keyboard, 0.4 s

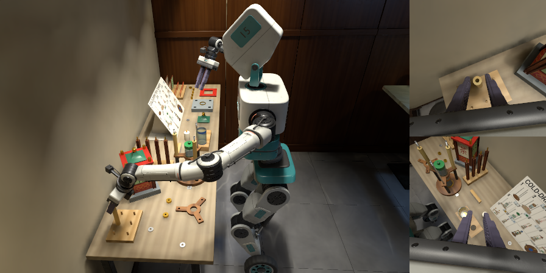R -52 692 1534, -38 87 -33, -66 0 75, 28. L -420 930 853, -48 86 16, 32 0 95, 38. Base. Camera 1060, -2 56 83, 100 3 0

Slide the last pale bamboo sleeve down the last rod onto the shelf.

L> f2 x29
